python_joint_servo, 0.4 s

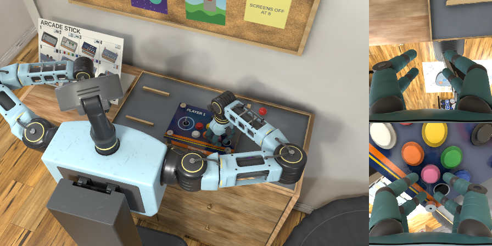R joints 91 76 -99 129 85 -84 98, 371 -270 88, 0 0 -100, 71 -70 0, 39, tips 19 -27 131, 19 28 131, -19 13 128, -19 -15 128. L joints 112 69 -104 137 -81 88 -33, 333 213 160, 0 0 -100, -17 -98 0, 44, tips 18 30 131, 19 -30 132, -19 -30 131, -19 30 131. Torso joints 808. Base. Camera -392 -354 1227, 57 17 -81, 26 -96 -1
right.servo_j([1.592, 1.324, -1.721, 2.248, 1.490, -1.464, 1.704])
right.gripper.move(0.039)
right.move_thumb(0.019, -0.027, 0.131)
right.move_index(0.019, 0.028, 0.131)
right.move_middle(-0.019, 0.013, 0.128)
right.move_ring(-0.019, -0.015, 0.128)
left.servo_j([1.948, 1.206, -1.820, 2.398, -1.406, 1.544, -0.571])
left.gripper.move(0.044)
left.move_thumb(0.018, 0.030, 0.131)
left.move_index(0.019, -0.030, 0.132)
left.move_middle(-0.019, -0.030, 0.131)
left.move_ring(-0.019, 0.030, 0.131)
torso.move(0.808)
base.move(0.000, 0.000, 0.000)

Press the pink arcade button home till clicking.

right.servo_j([1.600, 1.327, -1.714, 2.249, 1.501, -1.475, 1.701])
right.gripper.move(0.035)
right.move_thumb(0.019, -0.025, 0.131)
right.move_index(0.019, 0.023, 0.130)
right.move_middle(-0.019, 0.019, 0.130)
right.move_ring(-0.019, -0.019, 0.130)
left.gripper.move(0.045)
left.move_thumb(0.018, 0.031, 0.131)
left.move_index(0.019, -0.031, 0.132)
left.move_middle(-0.019, -0.031, 0.131)
left.move_ring(-0.019, 0.031, 0.131)
